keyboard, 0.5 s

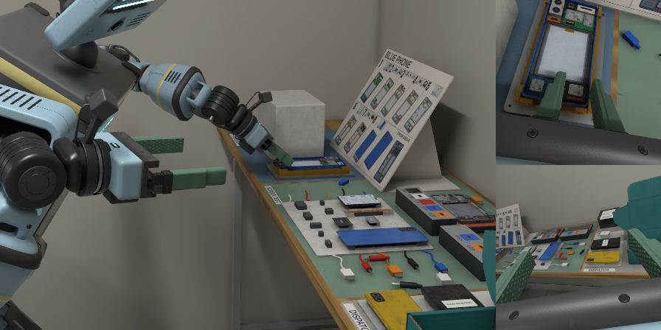R -63 288 997, 87 7 50, 49 8 -87, 110. L 99 542 1898, 76 64 13, 17 0 -99, 30. Base. Camera 585, 0 28 96, 100 -1 0

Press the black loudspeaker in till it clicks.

L> a1 r6 w1
